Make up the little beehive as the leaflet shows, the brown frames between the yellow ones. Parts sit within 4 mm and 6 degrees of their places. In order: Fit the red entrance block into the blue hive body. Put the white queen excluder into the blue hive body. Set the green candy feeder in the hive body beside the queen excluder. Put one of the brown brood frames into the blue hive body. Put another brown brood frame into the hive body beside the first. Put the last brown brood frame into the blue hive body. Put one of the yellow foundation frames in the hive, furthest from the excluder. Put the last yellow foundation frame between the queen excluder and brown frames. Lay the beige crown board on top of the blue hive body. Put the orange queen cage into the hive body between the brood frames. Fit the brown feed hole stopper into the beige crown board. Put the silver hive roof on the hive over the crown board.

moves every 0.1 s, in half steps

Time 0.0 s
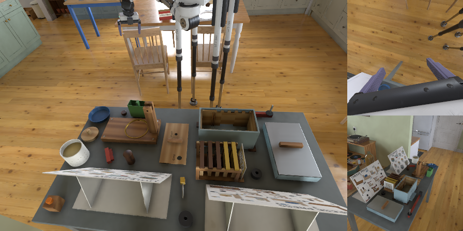C548 R416633556482598511593513535110e457593632

hold
B503499502
B510496507
B520492515
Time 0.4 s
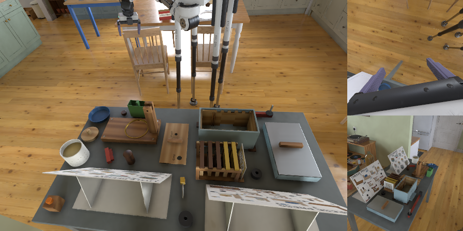C548 R416633553482598510592513536110e456593631

B531488523
B541485529
B549482535
B556480540
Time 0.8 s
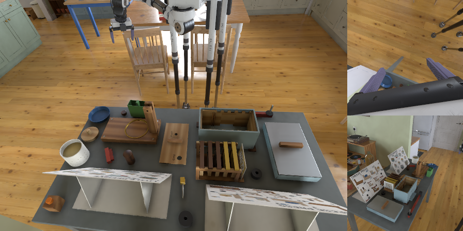C548 R408633529481598509589513544110e442593613

B561478544
B564477546
B565477547
B565477547
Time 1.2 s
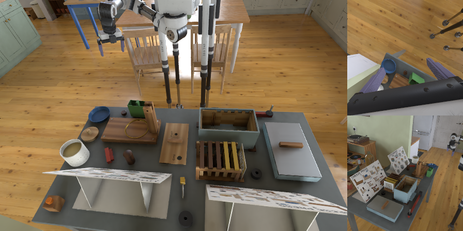C548 R399634493480598506582513555110e423593581

B563478546
B560479543
B554481539
B547483534
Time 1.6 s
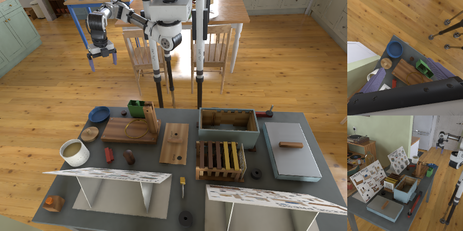C548 R397634459479598504575513565110e409593548

B538486528
B529489521
B518493513
B508497506
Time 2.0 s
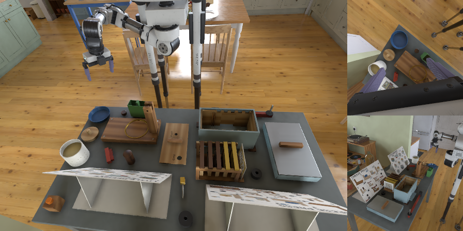C548 R397634443479598503571513569110e404593531

hold
hold
hold
hold
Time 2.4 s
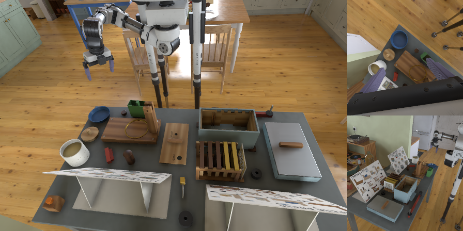C548 R397633444479598503571513569110e404593530

hold
hold
hold
R499500498
R495502491496498501500
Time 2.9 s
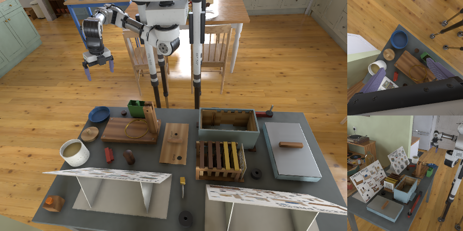C548 R397633443479598503571513569110e403593530

R487506483493494505500
R481508473490488508500e497506499
R475510462488484509500e497506497
R467510452483482513500e494510496
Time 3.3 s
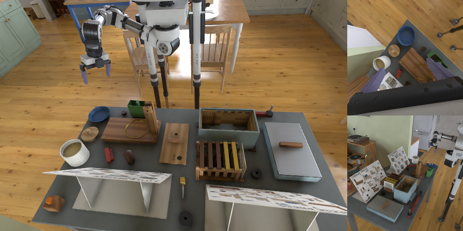C548 R394635438475597495565521573110e403594530

R461508442480478516500e492516495
R456506433478472521500e491520493
R453504426477468524500e489524493
R452500417474464529500e488526492
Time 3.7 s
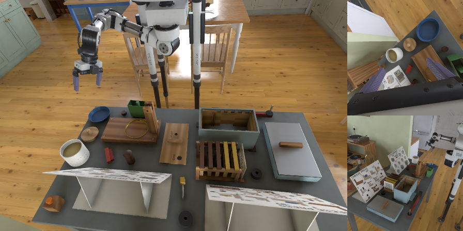C548 R383637423464589472543542580110e401598528

R452492411475460535500e488526490
R454484404475456541500e488526490
R458474398472454546500e488526485
R466462395472452551500e488528485
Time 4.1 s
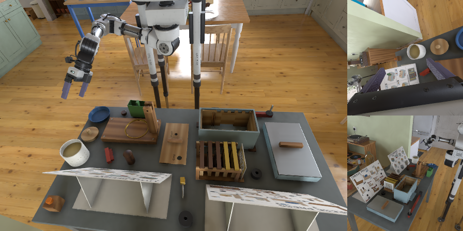C548 R374633402453569444501563577110e398603525

R476448396471450555500e487530483
R489436395471448560500e488524479
R502426397470448564500e489518476
R518416399471448566500e489516470
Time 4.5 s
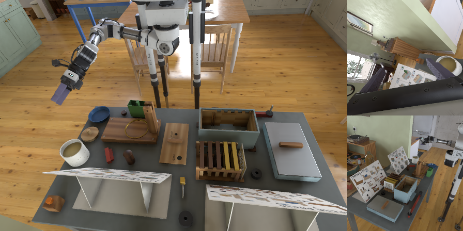C548 R372620381457535417448565555110e395607520

R536410406470448569500e490510467
R553410412470446569500e491506463
R570416423474446569500e491506459
R585428435477446570500e492504456
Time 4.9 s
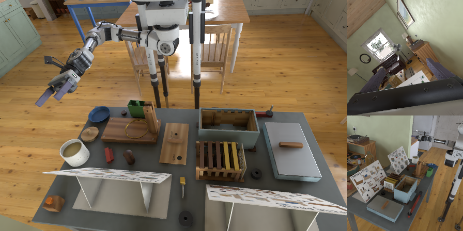C548 R383602363483502401408535517110e394608512

R598446447480444572500
R604472459486442571500
R604496470490442572500e497496452
R600520482497442572500e499496456
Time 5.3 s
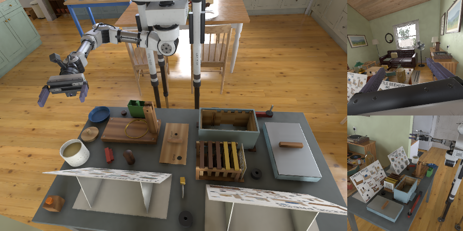C548 R404597355526496404405484475110e393606503

R592546494500444570500e500496453
R579566505506444568500e501496457
R565580514510446567500e502494454
R545592524515448565500e504494458
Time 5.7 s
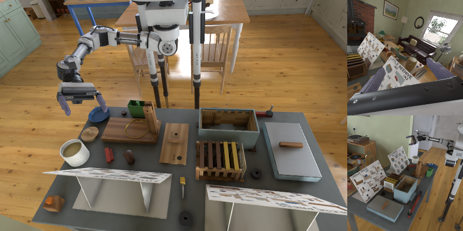C548 R420612356558522421440446441110e393606493

R527598533521450563500e506492457
R508598538524454559500e506492459
R491592544526458554500e507490461
R477584547528462552500e508490463
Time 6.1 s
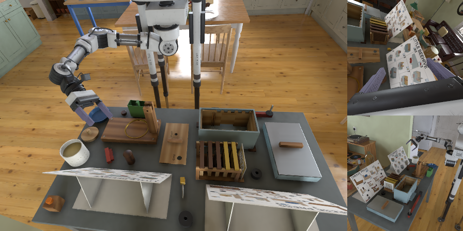C548 R421631365563559449487443419110e394604485

R465574549531466548500e509488460
R456562548531470544500e510488462
R452548548532474539500e509490467
R451536546530478536500e509492467
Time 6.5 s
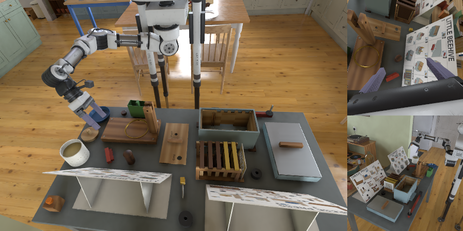C548 R412644375549584477520464409110e395603478

R452524543529484532500e509492471
R454516538528486528500e510492475
R459508534525490523500e509492478
R466504530522492520500e508492480
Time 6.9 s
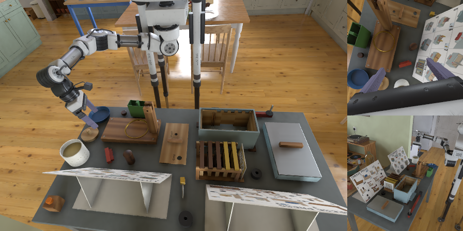C548 R402647383533594498533487407110e397601473

R471500526519494516500e506494483
R475498520516494513500e507494489
R482498515512496508500e505496490
R489498510507498506500e502498493
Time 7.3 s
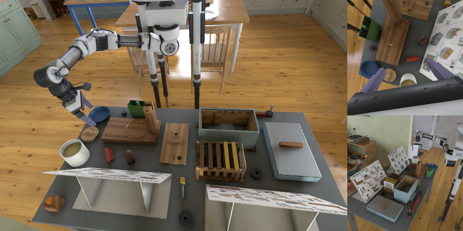C548 R398647387525596509537499407110e398600470

R495498504503500503500
hold
R500500500
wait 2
R498542490
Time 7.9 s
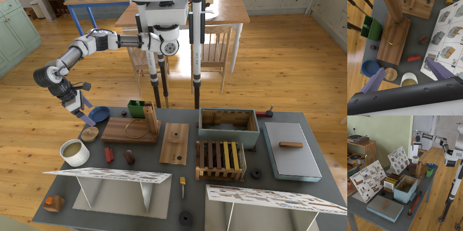C548 R397646387524597510537500407110e398600470

R498586482500500500496
R497610475
R497606475500500500495
R498604477
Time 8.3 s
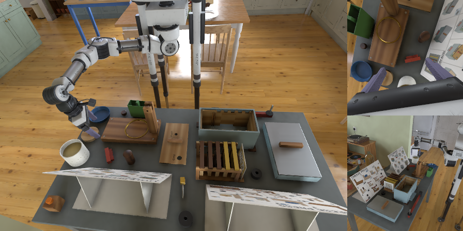C548 R397666383524596510537500407105e397611466

R496604478
R495606476
R497606475
R498606477
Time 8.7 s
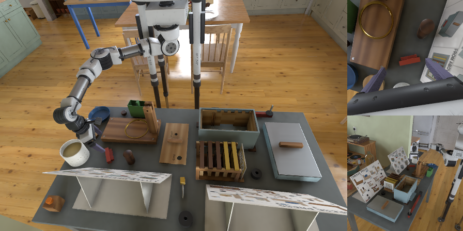C548 R396688378525596510537500407105e398622460

R497596480
R497562486
hold
hold
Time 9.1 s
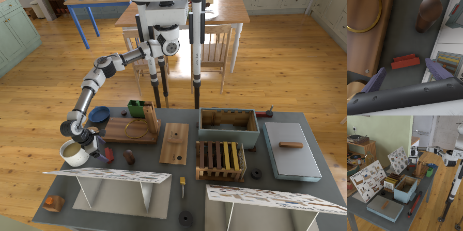C548 R396702375524596510537500407105e401630456

hold
R500500500
hold
R498514501
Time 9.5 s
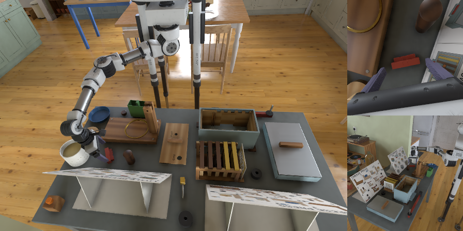C548 R396702375524597510537500407105e400630456

R497540499
R497554499
R497552499
R498534501
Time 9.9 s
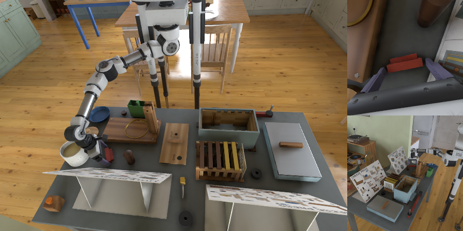C548 R395712375524596510537500407105e402635455

R500516500
hold
hold
R500500500498500501460
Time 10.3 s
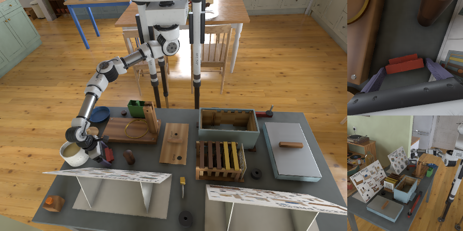C548 R395713375524597510537500407105e402636455

R500500500498500501460
R500498500500500500460
hold
R500500500
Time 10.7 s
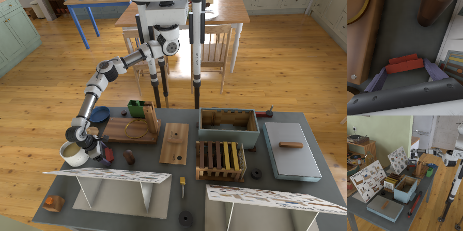C548 R395713375524597509537500407088e402635455

R500500500500500500460
R500500500500500500490
R500500500500500500490
R500500500500500500490
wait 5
R500468500
R505432502500502500500
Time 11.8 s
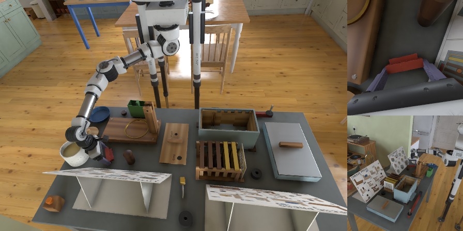C548 R395711375524597510537500407087e401634455

R528412511500510500500
R557412522500520500500
R570412527500524500500
R572412529501526497500e483438547
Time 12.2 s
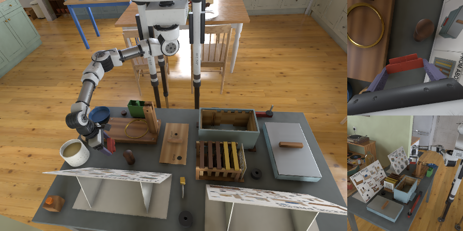C548 R405692379524597506526500403087e397624464

R572412527501526497500e489442538
R574414526502526499500e492448537
R574412526500526500500e496446536
R574412526499526498500e499446532
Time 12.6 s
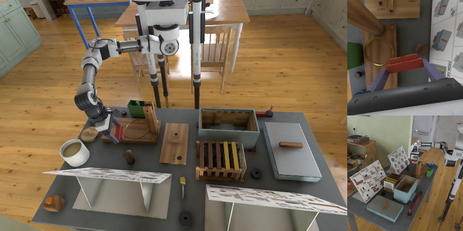C548 R420674384525597502507500400087e395612472

R574412528501526497500e503444531
R572412527501526497500e507442525
R574412526499526498500
R574416526499526498500
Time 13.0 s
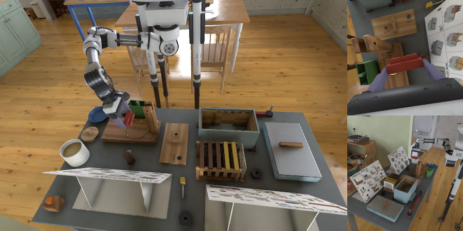C548 R435656390525597497488500401087e396600478

R581432530502526499500e508462516
R586450532502530499500e503482509
R593476534500534500500e500498504
R599498536499536498500e499502498
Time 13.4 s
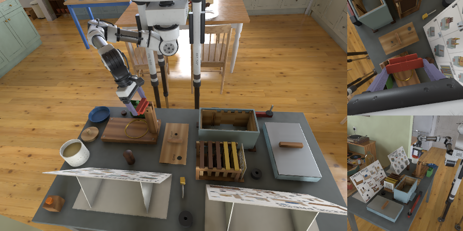C548 R453645396523597492467500406087e398594481

R604510538499538498500e501506487
R606512540499538498500e506498476
R606514540499538498500e510498464
R604514540499540498500e515498450
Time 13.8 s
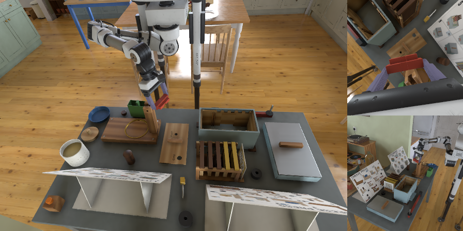C548 R475647404521597485443499418087e399594476

R604514540501540497500e521502435
R606514540501540497500e530500419
R606514540500538500500e542496406
R604514540500538500500e556502392
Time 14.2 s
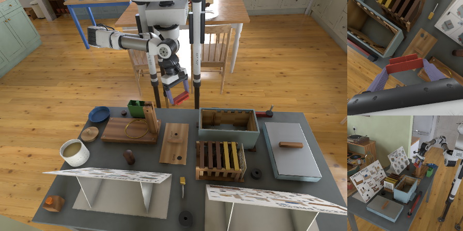C548 R497650412516597480422500437087e405593460

R605512542499540498500e571508382
R604512540499540498500e589506377
R604514540499540498500e608498383
R607514541501538497500e625502390
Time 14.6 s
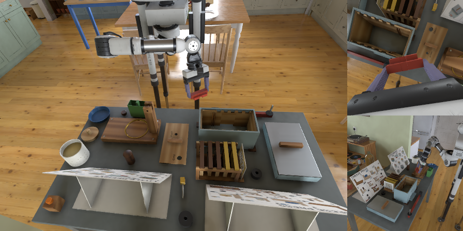C548 R519653420509597476408499461087e423593435

R607514541501538497500e639512397
R605514542501540497500e650508415
R605514542500540500500e654490437
R603512541500538500500e653496452
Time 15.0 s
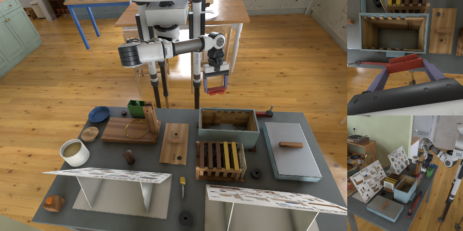C548 R541656429503597475401500489087e454594417

R590518537499536498500e635518463
R573532531501534497500e613522477
R551562522499522498500e582526485
R533590513
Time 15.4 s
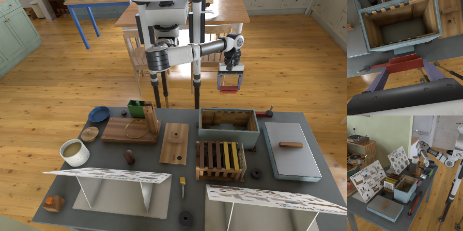C548 R557664435497597475401500512087e478597411

R515608507
R505614502
R500614500
R500606500
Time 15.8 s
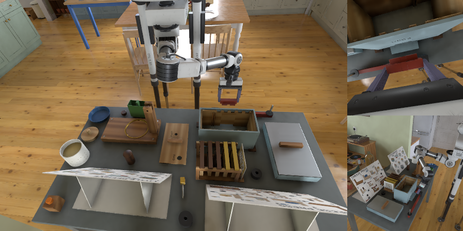C548 R559687436497597474401500512087e485608408

R500568500
hold
hold
R500498500
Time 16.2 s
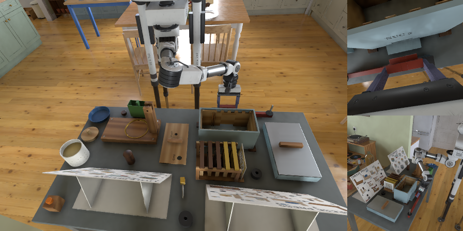C548 R559696436497597474401500512087e486613407

R499502496
R495508474503496501500
R491516452503494501500
R492536454500492500500
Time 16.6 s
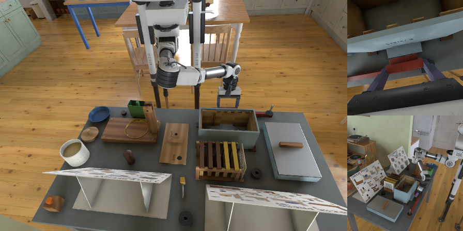C548 R558698431497597475400500509087e482614407

R494552472498492501500
R496554484500492500500
R497542486500494500500
R496524484
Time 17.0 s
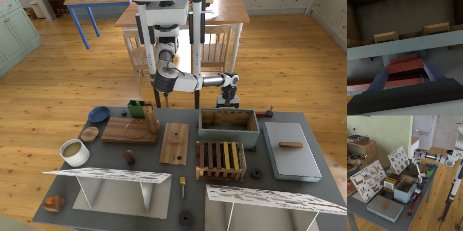C548 R557708426498597475400499504087e481619407

R498508484
R498502488
R495502493
R495502493500502500500
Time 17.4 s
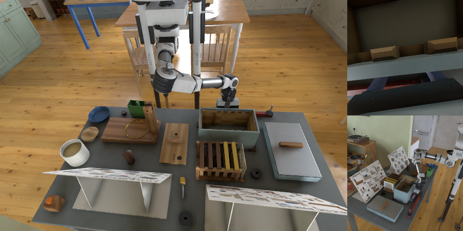C548 R556709424498597475400499504087e480619407

R498502490500506500500
R501502487500512500500
R501502487499514498500
R502502489
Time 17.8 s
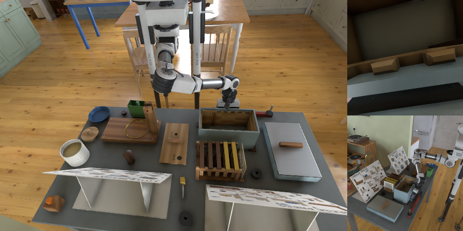C548 R556709422497597475401499511087e479619407

R500502489
hold
R500502496500500500500
hold
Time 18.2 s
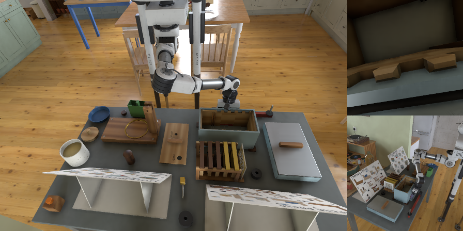C548 R556709421496597475401499512087e479620407

hold
R499500498500500500511
hold
R500500500
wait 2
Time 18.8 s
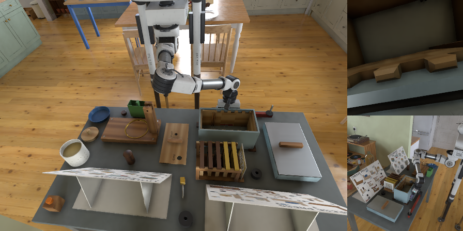C548 R556709421496597475401499512098e479620407

hold
R500500500
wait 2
R502462510
R502424518
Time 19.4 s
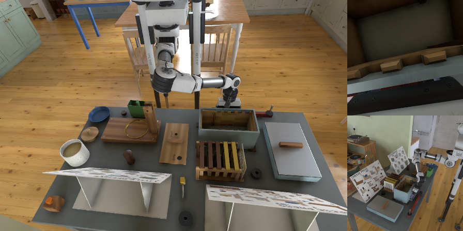C548 R557704422496597475401499512098e479618407

R501404515
R500406506
R501406502500500500500
R500406500
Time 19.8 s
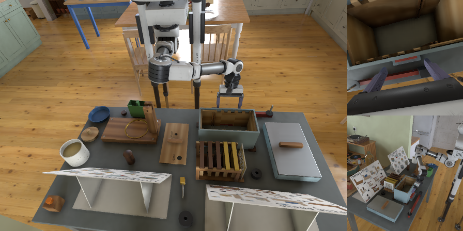C548 R557684423497597475401500512098e477607408

R500406500
R500412500
R500444500
R500480500
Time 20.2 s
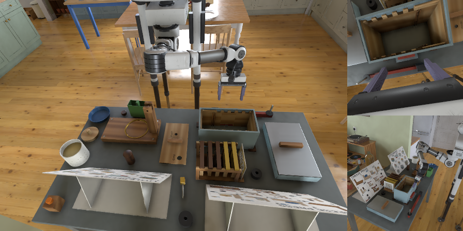C548 R557669424497597475401500512098e474599411

hold
hold
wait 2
B498503500
B495509500
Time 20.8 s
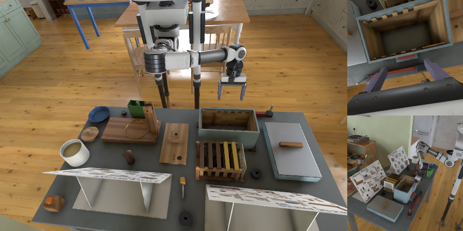C548 R557669424497597475401500512098e474598411

B492515500
B489521500
B486527500
B483532500
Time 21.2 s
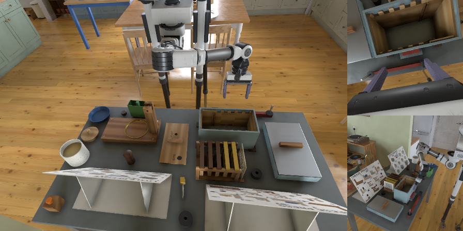C548 R565669427497597475401500512098e483598414

B481536500
B480539500
B479541500
B478542500
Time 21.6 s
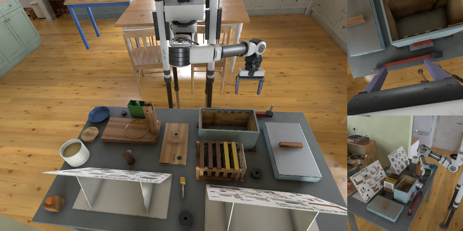C548 R582669433497597475401500512098e500598420

B477543500
B478543500
B479541500
B480539500
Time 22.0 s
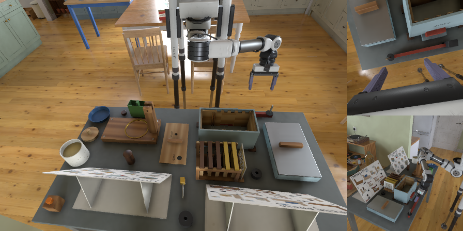C548 R602669440496597475401499512098e519598427

B481535500
B483531500
B486527500
B489522500
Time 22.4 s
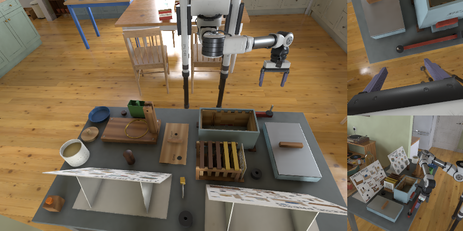C548 R616669446496597475401499512098e533598433

B492516500
B495509500
hold
hold
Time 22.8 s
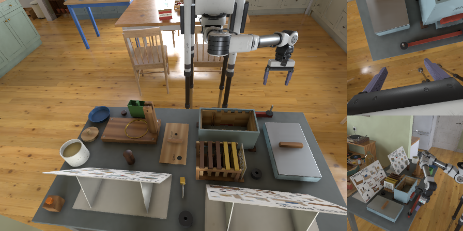C548 R621669447496597475401499512098e538598435

hold
hold
hold
R475500462498500501485
